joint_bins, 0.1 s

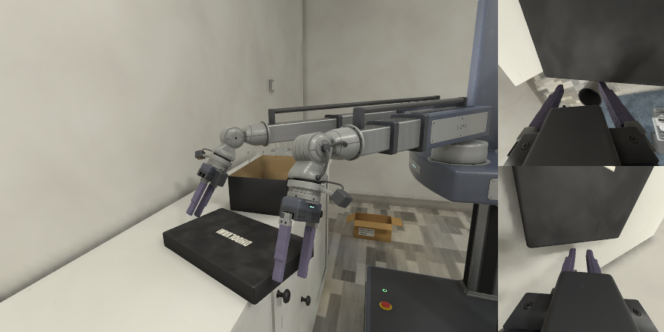R joints -45 232 228 3 -56 -119, 751 533 46, 35 44 -83, 20 83 52, 20. L joints 52 78 78 -11 -68 -71, 425 693 32, 8 41 -91, -35 -84 -41, 70. Torso joints 534. Camera 303 1128 357, 40 -88 -25, -92 -40 -6

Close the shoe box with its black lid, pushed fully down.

128 128 128 128 128 128 64 128 128 128 128 128 128 223 127
